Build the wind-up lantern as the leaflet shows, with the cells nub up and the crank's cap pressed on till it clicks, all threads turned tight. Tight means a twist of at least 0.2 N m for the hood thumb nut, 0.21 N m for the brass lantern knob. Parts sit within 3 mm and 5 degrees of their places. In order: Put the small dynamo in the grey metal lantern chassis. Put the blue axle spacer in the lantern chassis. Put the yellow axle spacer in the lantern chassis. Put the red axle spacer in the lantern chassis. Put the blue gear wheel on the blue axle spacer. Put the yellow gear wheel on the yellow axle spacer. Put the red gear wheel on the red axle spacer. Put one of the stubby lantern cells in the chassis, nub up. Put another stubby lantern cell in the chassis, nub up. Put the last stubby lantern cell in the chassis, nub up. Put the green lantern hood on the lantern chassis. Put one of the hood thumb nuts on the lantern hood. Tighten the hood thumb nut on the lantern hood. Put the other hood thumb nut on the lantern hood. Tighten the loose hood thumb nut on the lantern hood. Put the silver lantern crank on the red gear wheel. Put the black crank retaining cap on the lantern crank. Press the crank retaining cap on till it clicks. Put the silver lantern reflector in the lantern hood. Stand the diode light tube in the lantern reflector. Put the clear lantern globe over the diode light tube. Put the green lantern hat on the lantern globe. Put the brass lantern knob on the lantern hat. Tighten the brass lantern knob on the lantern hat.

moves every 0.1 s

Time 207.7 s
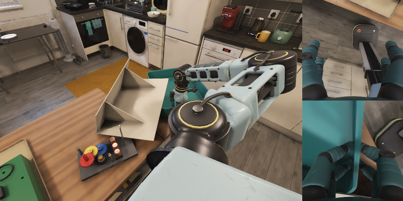C544 R535642377500600500527500404000t519498630i519510630m481509630r481497629e575551323 L412571205500600500542500591112t519566631i519434631m481434631r481566631e420537132 E435544

R492499497
R492499497
R492499497
R492498497
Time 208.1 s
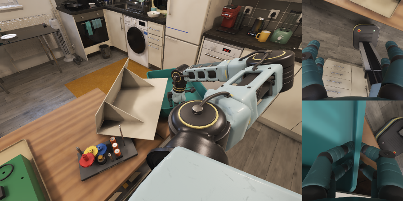C544 R532642377500600500526500404000t519498629i519510630m481509630r481496629e574551324 L412571205500600500542500591112t519566631i519434631m481434631r481566631e420537132 E435544

R493498497
R493498497
R492499497
R492499497t500525482m500463471r500535470
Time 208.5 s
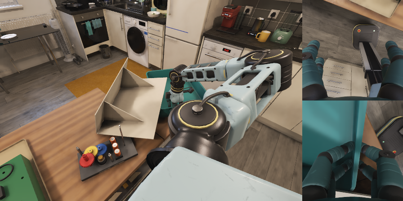C544 R530642376500600500526500403000t519498629i519510630m481508630r481496629e573551325 L412571205500600500542500591112t519566631i519434631m481434631r481566631e420537131 E435544

R493499497
hold
hold
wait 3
R499498498
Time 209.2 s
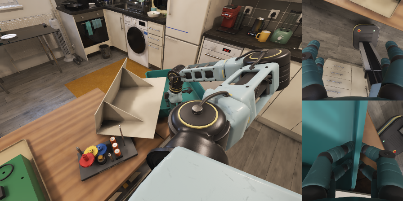C544 R528642376500600500526500403000t519498629i519510630m481508630r481496629e573551325 L412571205500600500542500591112t519566631i519434631m481434631r481566631e420537132 E435544

R497498497500497500500
R495498496500496500500
R494498495500495500500
R493498495501495500500
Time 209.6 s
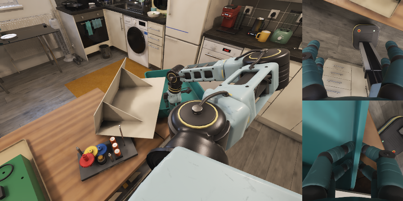C544 R527642375500600499529499404000t519498629i519511630m481507630r481495630e573551325 L412571205500600500542500591112t519566631i519434631m481434631r481566631e420537131 E435544

R493499495501495500500
R494499495
R496499496500497500500
Rt499524483i500461470r500536469
